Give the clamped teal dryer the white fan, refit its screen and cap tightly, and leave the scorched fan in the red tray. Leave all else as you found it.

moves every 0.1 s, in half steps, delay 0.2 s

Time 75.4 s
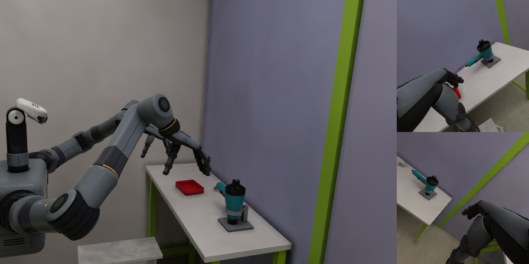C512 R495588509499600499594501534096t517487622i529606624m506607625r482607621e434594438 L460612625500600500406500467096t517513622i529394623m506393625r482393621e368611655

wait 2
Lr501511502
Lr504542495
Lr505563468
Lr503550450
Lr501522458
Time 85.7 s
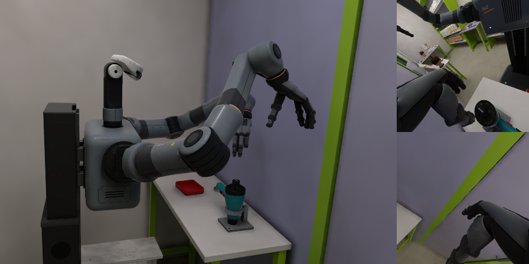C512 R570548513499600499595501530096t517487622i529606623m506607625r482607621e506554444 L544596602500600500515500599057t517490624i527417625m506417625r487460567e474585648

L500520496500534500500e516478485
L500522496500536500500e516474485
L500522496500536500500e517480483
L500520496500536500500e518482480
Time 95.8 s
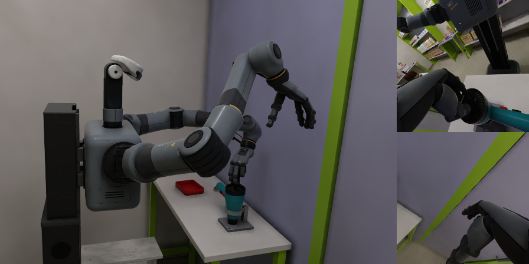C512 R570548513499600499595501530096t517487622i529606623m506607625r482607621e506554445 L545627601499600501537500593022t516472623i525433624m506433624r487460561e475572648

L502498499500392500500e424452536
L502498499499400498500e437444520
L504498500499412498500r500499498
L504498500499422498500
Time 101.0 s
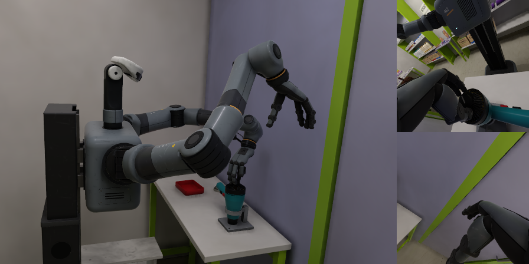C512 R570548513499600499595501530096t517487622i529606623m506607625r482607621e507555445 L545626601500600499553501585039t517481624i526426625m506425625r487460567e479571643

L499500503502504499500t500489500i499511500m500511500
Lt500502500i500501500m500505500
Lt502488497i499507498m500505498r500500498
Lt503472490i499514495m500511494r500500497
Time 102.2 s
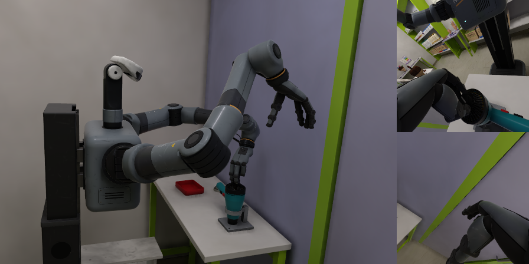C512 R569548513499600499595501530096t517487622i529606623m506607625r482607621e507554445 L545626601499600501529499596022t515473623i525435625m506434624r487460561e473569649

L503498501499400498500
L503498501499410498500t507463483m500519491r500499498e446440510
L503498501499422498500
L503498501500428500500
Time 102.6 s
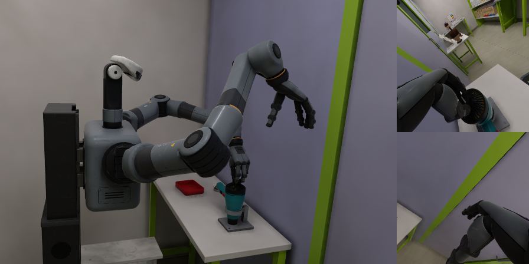C512 R569548513499600499595501530096t517487622i529606623m506607625r482607621e507554445 L545626600499600501455499589022t515473623i525435625m506434624r487459558e457561658

L503498501500430500500
L503498501499432498500e493476492
L504496499499432498500
L504496499499422498500
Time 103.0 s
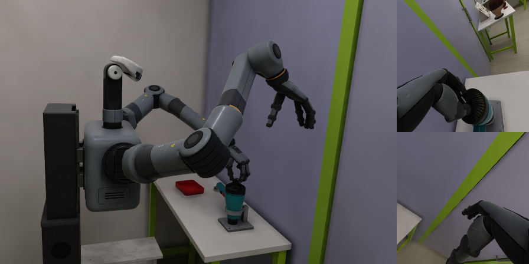C512 R569548513499600499595501530096t517487622i529606623m506607625r482607621e507554445 L545626600499600500414499552022t516473623i525434625m506435624r487458556e451552658

L504496499499406498500
L504496500499396498500e550490470
L504494500499392498500
L504494499500392500500e574482441
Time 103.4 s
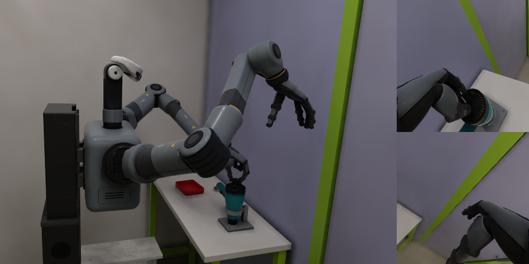C512 R569548513499600499595501530096t517487622i529606623m506607625r482607621e507554445 L545626600499600500400499495022t516473623i525435625m506435624r487458556e454551656

L504494499500392500500
L504494500502392499500
L504494500502392499500e569502428
L504494499500392500500
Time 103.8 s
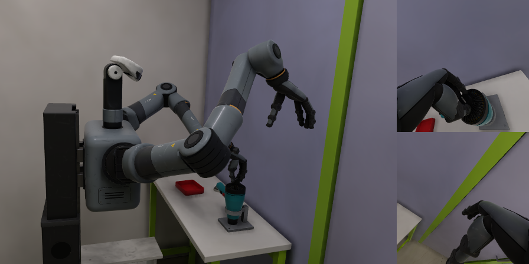C512 R570548513499600499595501530096t517487622i529606623m506607625r482607621e507554445 L545626600499600499426499432022t516473623i525435625m506435624r487458556e468548645

L502494499500394500500e551504431
L502494499498406501500e536484426
L501494497500430500500e523474433
L499494496500456500500e511476451
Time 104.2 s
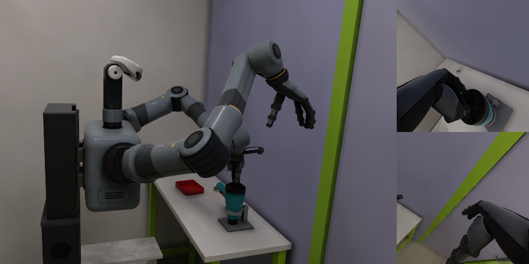C512 R570548513499600499595501530096t517487622i529606623m506607625r482607621e507554445 L546626601500600500507500400022t515473623i525435625m506435624r487458556e481549630

L499494498498480501500
L499494498e498486484
L500492500e496482484
L499484498e495482487
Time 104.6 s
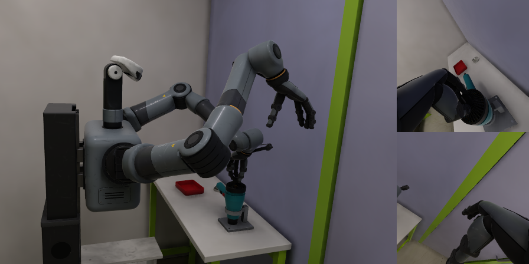C512 R570548513499600499595501530096t517487622i529606623m506607625r482607621e507554445 L546624601500600501542500409022t516473623i525435625m506435624r487458556e484545620

L499478498e494482490
L499478498e493480488
L498480501e493480488
L498486501e495486491
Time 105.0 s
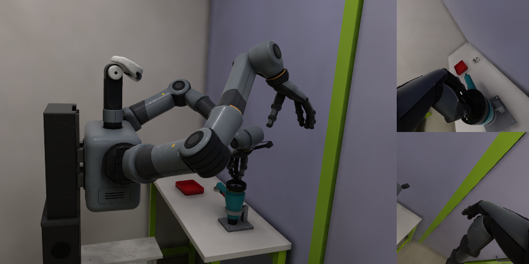C512 R570548513499600499595501530096t517487622i529606623m506607625r482607621e507554445 L546621600500600500542500409022t516473623i525435625m506435624r487458556e483541617

L500492500
hold
hold
L505490496t508462483r500499500
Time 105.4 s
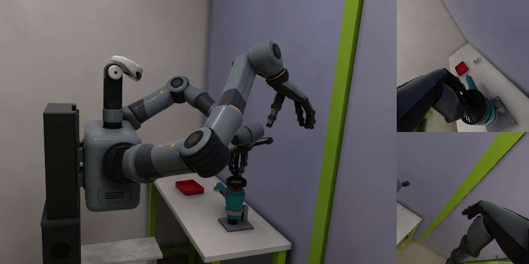C512 R570548513499600499595501530096t517487622i529606623m506607625r482607621e507554445 L546618600500600500542500409022t516473623i525435625m506435624r487458556e482538615

L512478491500504500500
L522472481500510500500
L534474472500516500500
L546480463500524500500
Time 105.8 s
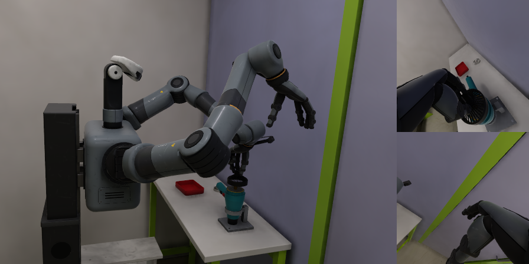C512 R570548513499600499595501530096t517487622i529606623m506607625r482607621e507554445 L547616600500600500541500409022t517473623i525435625m506435624r486457556e482538615

L554490458500530500500
L557506454500534500500
L554524458501534497500t505462483
L548542462499534498500
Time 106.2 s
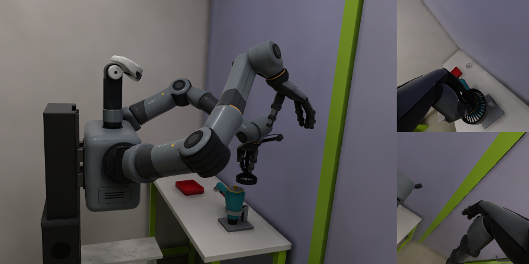C512 R570548513499600499595501530096t517487622i529606623m506607625r482607621e507554445 L557612592499600500525500403022t518473623i525435625m506435624r486457556e485540608

L542554469499536498500e517530476
L533564474499536498500e513526484
L527570481499536498500
L520574486499534498500
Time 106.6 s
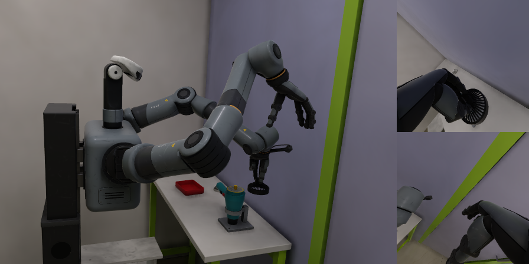C512 R570548513499600499595501530096t517487622i529606623m506607625r482607621e507554445 L567620584499600500499500400022t518473623i525435625m506435624r486457556e490548601

L515576490501534497500
L512578491500536500500
L508578493500536500500e507524508
L507576495499534498500e505522509
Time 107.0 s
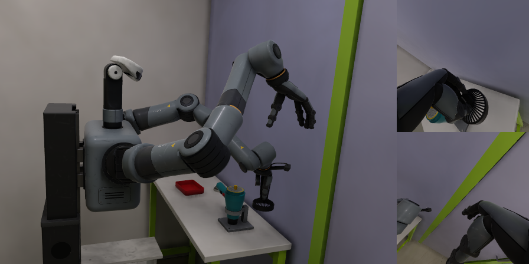C512 R570548513499600499595501530096t517487622i529606623m506607625r482607621e507554445 L572633580500600500477500403022t518473623i525435625m506435624r486457556e493554601

L503572497499532498500e506526510
L502566499499524498500t504462483e506530510
L501558502500516500500e506528504
L501548502500510500500e506524498
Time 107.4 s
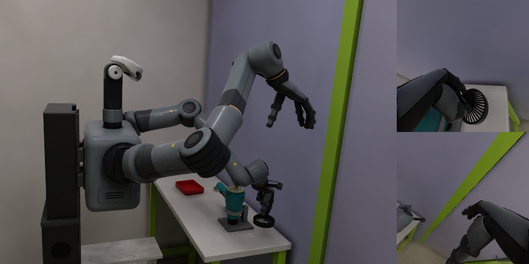C512 R570548513499600499595501530096t517487622i529606623m506607625r482607621e507554445 L574652578500600501450500413022t518473623i525435625m506435624r486457556e494560603

L500540500
L500530500
L500518500t504471490i499516495m500514494
Lt501490498i500505499m500505499
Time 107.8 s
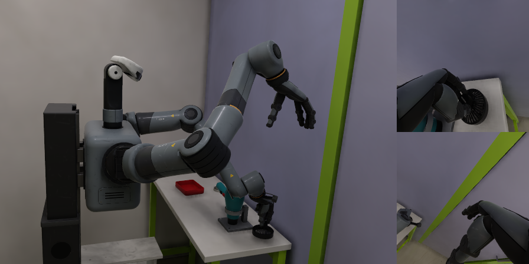C512 R570548513499600499595501530096t517487622i529606623m506607625r482607621e507554445 L574662579499600501443500418022t516473623i525435625m506435624r486457556e495566603

Lt500501500i500499500m500499500
Lt500501500i500499500m500499500
Lt500501500i500498500m500498500
L500498500t500501500i500498500m500498500
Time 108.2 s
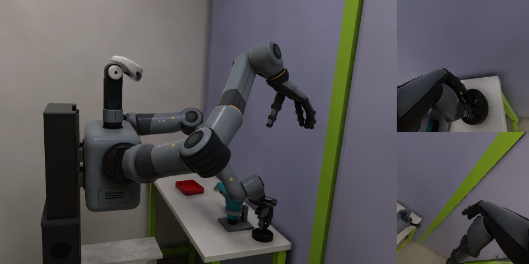C512 R570548513499600499595501530096t517487622i529606623m506607625r482607621e507554445 L574665579500600500443500418024t516475624i525434625m506434625r486457556e496568602

Lt500505500i501495500m500495500r500501502
Lt501505500i501494500m500493500r500501505
Li500496500m500496500r500501505
Lt500501500r500501505
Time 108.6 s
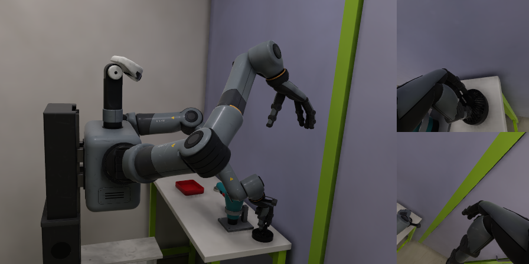C512 R570548513499600499595501530096t517487622i529606623m506607625r482607621e507554445 L574665579500600500443500418030t516477624i526430625m506431625r486457557e496568602

Lr500501505
L500498500t500499500r500501504
L500486500r500501503
L500470500
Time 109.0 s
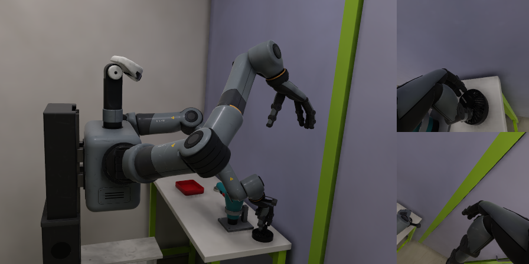C512 R570548513499600499595501530096t517487622i529606623m506607625r482607621e507554445 L574665579500600500443500418038t517481624i526426625m506427625r487459564e496568602

L498454501500502500500
L494440502500504500500e488452513
L490426506500508500500e483442522
L485414510500514500500t500497500i500504500m500503500e474434534
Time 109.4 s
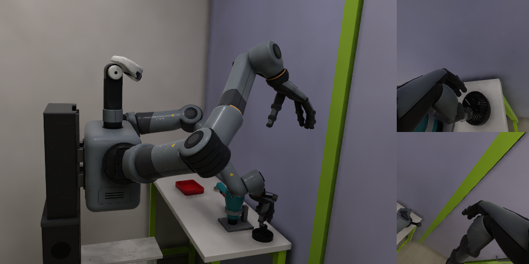C512 R570548513499600499595501530096t517487622i529606623m506607625r482607621e507554445 L574659579500600500442500418037t517480624i526426625m506427625r487460566e495564604

L475408518500518500500t500496499i500503499m500503499e462424545
L463406527500518500500t501484497i499509498m500508498r500500498e452422553
L454410535499520503500t500499500i500502500m500501500r500500501e442426561
L447418540499520503500t501491498i500506499m500505498r500500499e435434564
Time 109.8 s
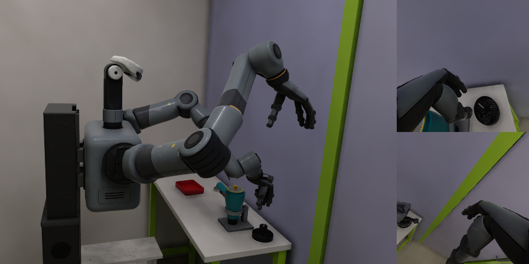C512 R570548513499600499595501530096t517487622i529606623m506607625r482607621e507554445 L571642581501600500435501424032t517478623i526429625m506429625r487460566e489549611

L442428544501518502500t500506502i500497501m500498501r500500501e428444564
L440440545501516502500e428456562
L442456544500516500500e431468559
L446472542500514500500
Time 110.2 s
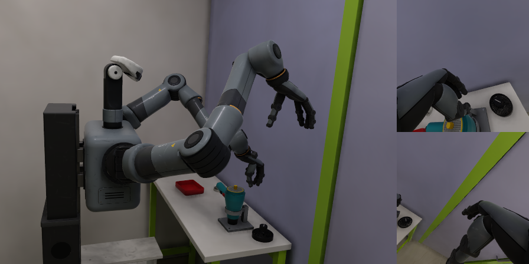C512 R570548513499600499595501530096t517487622i529606623m506607625r482607621e507554445 L559624589500600500425500434020t517470622i525434624m506433623r487460566e475535624

L454492535501508502500
L465512526501504502500
L484522515
L496526506
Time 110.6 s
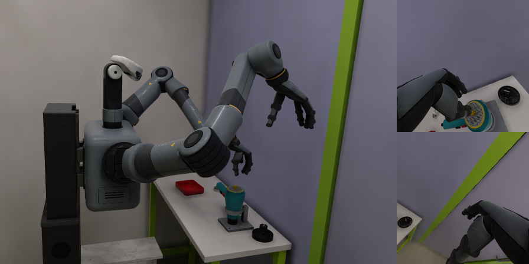C512 R569548513499600499595501530096t517487622i529606623m506607625r482607621e506554445 L548617598501600500419500442029t517476624i526431625m506431625r487460567e462530636

L500518500
hold
hold
hold
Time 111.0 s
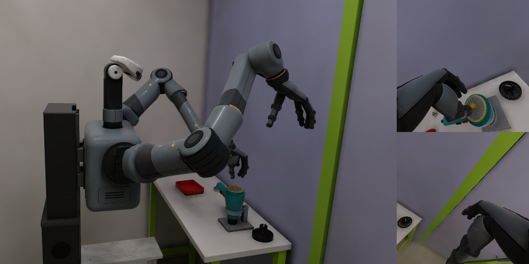C512 R570548513499600499595501530096t517487622i529606623m506607625r482607621e506554445 L546622600500600500418500442029t517476624i526431625m506431625r487460567e461532638

hold
hold
L500512500t500496500i500501500m500501500
L498522501t500492498i500503499m500503499r500500499
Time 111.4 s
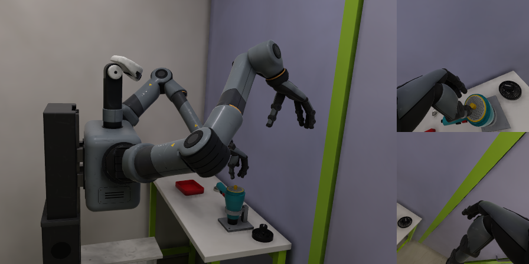C512 R570548513499600499595501530096t517487622i529606623m506607625r482607621e506554445 L546622600500600500418500442029t517476624i526431625m506431625r487460567e462532638

L496532501t500497500i500501500m500501500r500499500
L496536501t500501500i500502500m500502500r500500501e512510498
L498536501r500500501e513510495
L500528500t500498500i500502500m500502500e512510498
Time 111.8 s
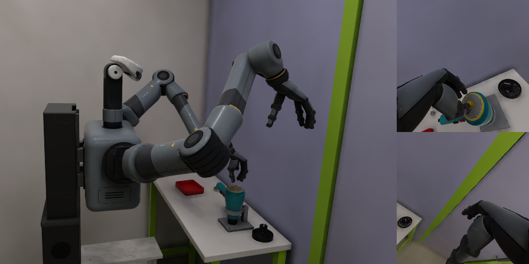C512 R570548513499600499595501530096t517487622i529606623m506607625r482607621e506554445 L545627600500600500418500442022t517471623i525432624m506432624r487459566e463534638

L500522500t500495500i500505500m500505500
L498516501
L498510501t500496500i500505500m500505500
Lt500496500i500505500m500505500
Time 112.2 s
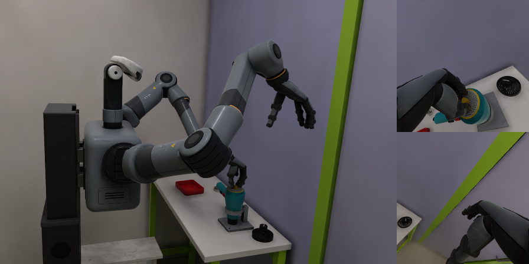C512 R570548513499600499595501530096t517487622i529606623m506607625r482607621e507554445 L545633600500600500418500442017t517469624i525436625m506436625r487460567e466536638

Lt500496500i500505500m500505500
Lt500496500i500505500m500505500
Lt500499500i500501500m500501500
Lt500495498i500502499m500502499r500500499
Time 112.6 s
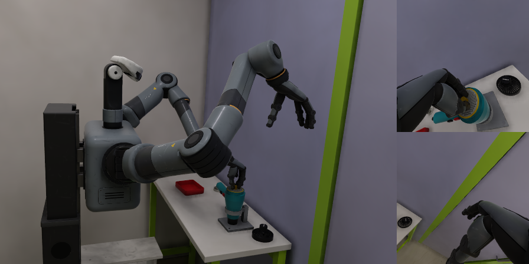C512 R570548513499600499595501530096t517487622i529606623m506607625r482607621e507554445 L545633600500600500418500442008t517466624i525441625m506441625r487460567e466536638

Lt501490496i500504498m500504497r500500497
L500498500t501488496i500506498m500505497
L500492500r500500497
L500482500m500505498r500500497
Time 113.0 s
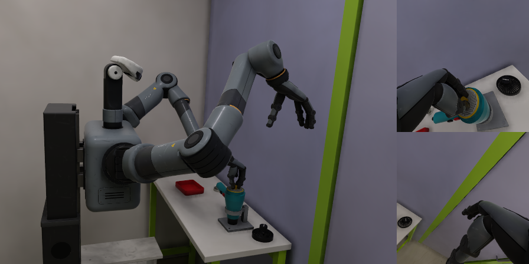C512 R570548513499600499595501530096t517487622i529606623m506607625r482607621e507554445 L545633600500600500418500442005t517464623i524442625m506442624r487460565e466536638

L500474500r500500497
L500468500r500500497
L498468501
L497474499r500500497
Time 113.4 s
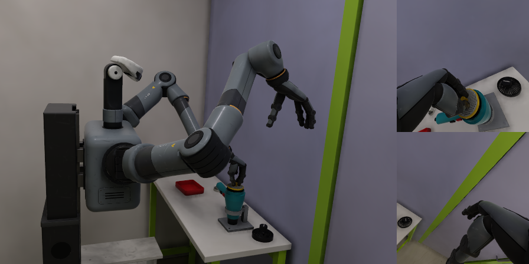C512 R570548513499600499595501530096t517487622i529606623m506607625r482607621e507554445 L545629600500600500418500442005t517464623i524442625m506442624r487460561e465535638

L499486498
L500496500
Lr500499499
hold
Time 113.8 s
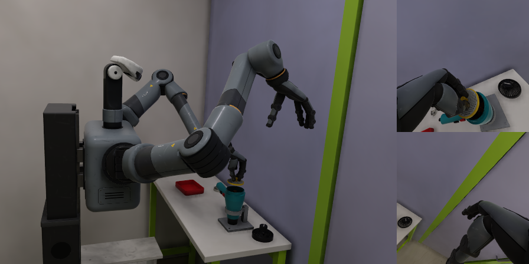C512 R570548513499600499595501530096t517487622i529606623m506607625r482607621e507554445 L545625600500600500418500442005t517464623i524442625m506442624r487460558e462533638

L500498500
L498488494r500499499e495490493
L494478485500502500500e492484490
L487478466500504500500e498484488
L480486448500506500500e504486483
